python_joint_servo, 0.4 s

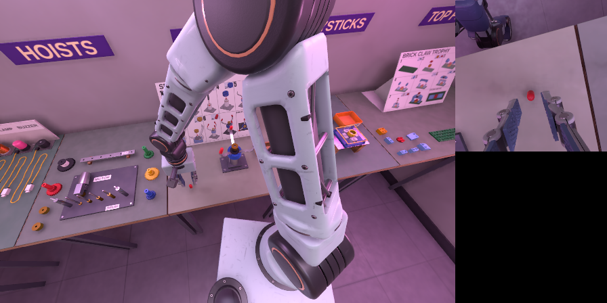R joints -39 27 20 125 -17 30 54, 244 328 911, 0 1 -100, -31 95 1, 34. Torso joints 395. Camera -9 143 1519, 56 6 -83, 11 -99 0
arm.servo_j([-0.688, 0.475, 0.346, 2.175, -0.303, 0.529, 0.943])
arm.gripper.move(0.034)
torso.move(0.395)

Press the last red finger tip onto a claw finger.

arm.servo_j([-0.696, 0.481, 0.339, 2.176, -0.310, 0.524, 0.951])
